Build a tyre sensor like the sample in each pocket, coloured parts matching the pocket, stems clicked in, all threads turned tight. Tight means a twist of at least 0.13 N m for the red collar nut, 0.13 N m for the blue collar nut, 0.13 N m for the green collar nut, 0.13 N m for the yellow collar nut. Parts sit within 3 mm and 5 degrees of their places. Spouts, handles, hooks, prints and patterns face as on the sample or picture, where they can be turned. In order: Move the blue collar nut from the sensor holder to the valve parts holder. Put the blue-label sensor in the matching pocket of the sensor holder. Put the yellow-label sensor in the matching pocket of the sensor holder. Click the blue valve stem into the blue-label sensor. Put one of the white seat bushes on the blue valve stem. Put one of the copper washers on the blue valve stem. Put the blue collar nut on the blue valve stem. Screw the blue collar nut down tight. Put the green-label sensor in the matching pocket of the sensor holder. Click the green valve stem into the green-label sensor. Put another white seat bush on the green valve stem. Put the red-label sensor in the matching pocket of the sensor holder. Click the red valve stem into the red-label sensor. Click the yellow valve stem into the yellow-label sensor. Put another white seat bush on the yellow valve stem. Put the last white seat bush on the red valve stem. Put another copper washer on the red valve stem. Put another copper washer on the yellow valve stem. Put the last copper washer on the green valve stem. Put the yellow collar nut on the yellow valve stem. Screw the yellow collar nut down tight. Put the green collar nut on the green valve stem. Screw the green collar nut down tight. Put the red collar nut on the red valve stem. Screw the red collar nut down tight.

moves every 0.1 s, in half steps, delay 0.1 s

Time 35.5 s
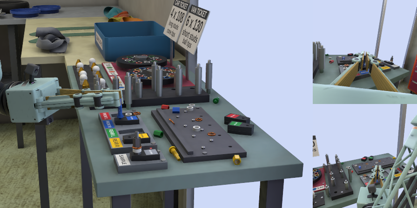C518 R481587531594489468468501405005e408495497

R500512500498500501500
R500514500
R500500500500500500500
hold
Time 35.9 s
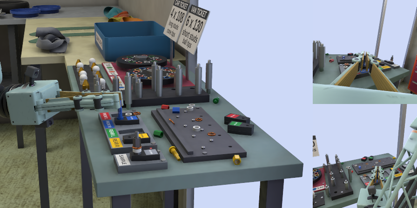C518 R481588531594488468468500405005e408496497

hold
hold
hold
hold
R500502500501500502512
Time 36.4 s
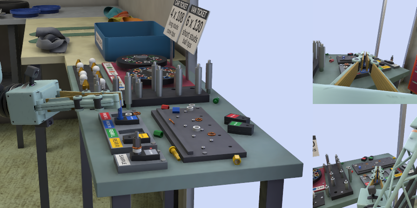C518 R481588531594489468468501405005e408496497

hold
hold
hold
hold
